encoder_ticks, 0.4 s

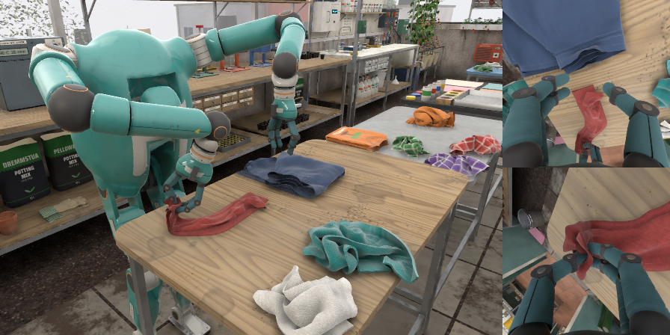R joints 86 35 -83 90 95 -101 27, 376 -122 866, -32 -34 -89, 61 64 -46, 0, tips 0 -8 143, 12 9 144, -12 8 144. L joints 103 68 -98 109 -79 71 44, 440 221 952, 0 0 -100, 97 -23 0, 49, tips 0 34 146, 12 -33 147, -12 -32 147. Torso joints 482. Base. Camera 1088 -558 1317, -65 65 -39, 71 71 -1
3021,2446,1098,3076,3132,898,2354,0,0,-8,143,12,9,144,-12,8,144,3221,2826,934,3283,1145,2854,2550,49,0,34,146,12,-33,147,-12,-32,147,482,0,0,2048

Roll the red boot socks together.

3060,2372,1036,2956,3181,880,2304,0,0,10,132,12,-4,138,-12,-5,138,3222,2827,935,3284,1146,2854,2550,49,0,33,146,12,-33,147,-12,-33,147,482,0,0,2048
